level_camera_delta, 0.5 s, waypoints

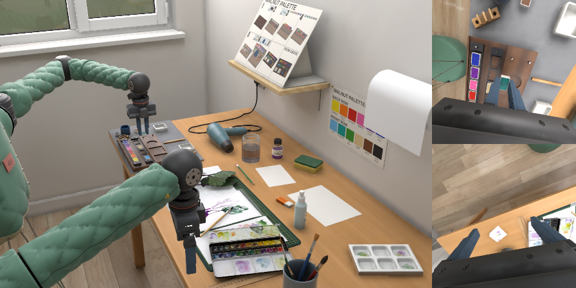R -80 667 848, 0 100 0, -24 0 97, 110. L -315 775 1768, 0 100 0, 92 0 38, 18. Base. Camera 857, -1 43 90, 100 2 0

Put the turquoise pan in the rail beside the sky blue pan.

R500500500500500500500 L517507393500499500482 B500500500
